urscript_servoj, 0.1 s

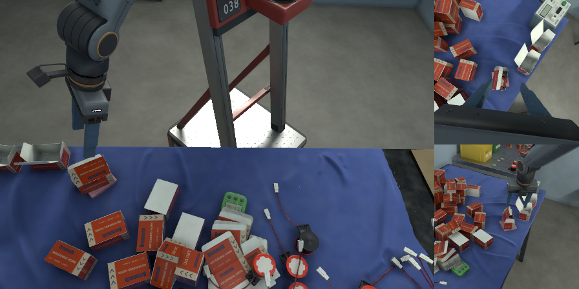R joints 88 37 94 -12 30 -152, 34 -715 159, -10 -32 -94, -96 29 0, 78. Torso joints 634. Camera 504 -807 742, -34 43 -83, 73 69 6
servoj([1.5425, 0.6463, 1.6490, -0.2101, 0.5309, -2.6568])
rq_move(99)
set_torso([0.634])

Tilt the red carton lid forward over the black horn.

servoj([1.5467, 0.5677, 1.6916, -0.1958, 0.5654, -2.6768])
rq_move(20)
